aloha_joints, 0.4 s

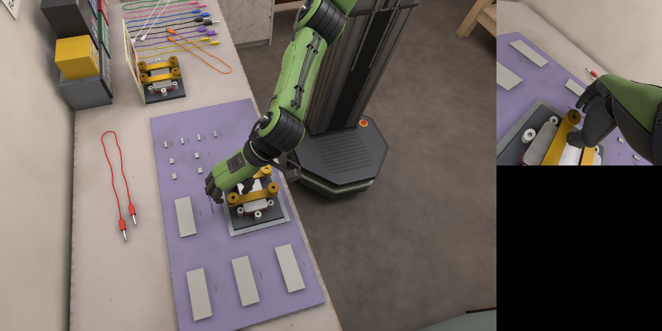R joints 35 43 42 -67 63, 484 -668 75, -2 -2 -100, 6 -100 2, 45, tips 15 16 124, 21 77 126, 4 76 125, -13 77 122. Torso joints 804. Base. Camera 789 -711 728, -49 13 -86, 25 97 1
[0.603, 0.755, 0.734, -1.177, 1.105, 0.47, 0.015, 0.016, 0.124, 0.021, 0.077, 0.126, 0.004, 0.076, 0.125, -0.013, 0.077, 0.122, 0.804, 0.000, 0.000, 0.000]

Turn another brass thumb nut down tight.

[0.726, 0.705, 0.615, -1.107, 1.099, 0.48, 0.015, 0.016, 0.124, 0.021, 0.077, 0.125, 0.004, 0.077, 0.125, -0.013, 0.077, 0.122, 0.804, 0.000, 0.000, 0.000]
